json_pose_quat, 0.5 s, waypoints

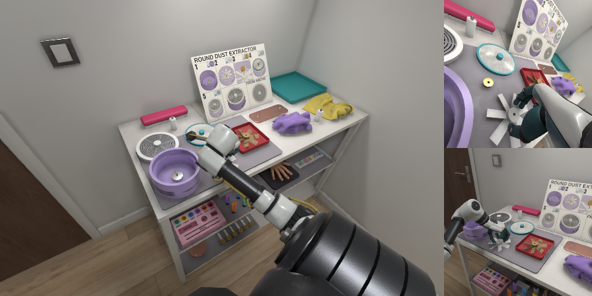R 429 -480 840, 0 0 -100, 51 -86 0, 38, tips 15 20 124, 24 74 125, 6 73 125, -10 40 66, -21 39 59. Base. Head -47 42. Camera 74 -66 1425, 47 -54 -69, -73 -68 4
{"arm": {"position": [0.429, -0.480, 0.840], "rotation": [0.000, 0.965, 0.262, -0.001], "gripper": 0.038, "thumb": [0.015, 0.020, 0.124], "index": [0.024, 0.074, 0.125], "middle": [0.006, 0.073, 0.125], "ring": [-0.010, 0.040, 0.066], "little": [-0.021, 0.039, 0.059]}, "base": [0.000, 0.000, 0.000], "head": [-0.817, 0.728]}

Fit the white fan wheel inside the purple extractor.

{"arm": {"position": [0.428, -0.480, 0.833], "rotation": [0.000, 0.962, 0.272, 0.000], "gripper": 0.011, "thumb": [0.015, 0.027, 0.124], "index": [0.024, 0.067, 0.125], "middle": [0.006, 0.068, 0.125], "little": [-0.022, 0.039, 0.060]}, "head": [-0.814, 0.728]}
